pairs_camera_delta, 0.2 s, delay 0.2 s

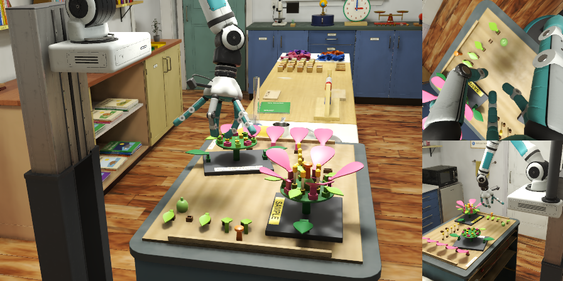R 20 -22 1331, -12 99 0, 42 5 90, 40, tips 0 -28 146, 112 -36 130, 17 23 147, -17 23 147, -111 -36 131. Base. Camera 634, -3 -94 -33

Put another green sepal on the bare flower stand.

position x=-2 y=+15 z=-97 rotation rx=+6.3 ry=-14.8 rz=-7.4 grip=-1 thumb thumb_x=+0 thumb_y=+0 thumb_z=+1 index index_x=+2 index_y=-1 index_z=-2 middle middle_x=+0 middle_y=+0 middle_z=+0 ring ring_x=+0 ring_y=+0 ring_z=+0 little little_x=-2 little_y=-1 little_z=-1 | base forward=+0 left=+0 turn_left=+0.0
